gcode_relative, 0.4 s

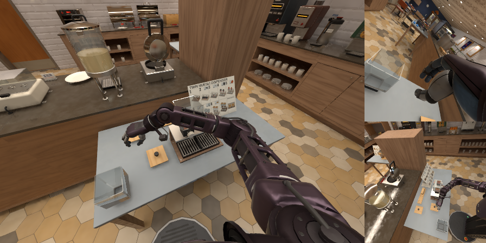R 457 105 287, 4 32 -95, 4 95 32, 23, tips 13 22 104, 20 57 105, 5 57 105, -8 34 55, -18 33 50. Base. Head -14 46. Camera 130 -17 713, 68 -17 -72, -25 -97 0

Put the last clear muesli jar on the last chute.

G91 G1 X-0.2 Y-1.6 Z0.3 A0.0 B0.0 C0.0 S22.5
M100 (base) 3.2 14.4 -0.7
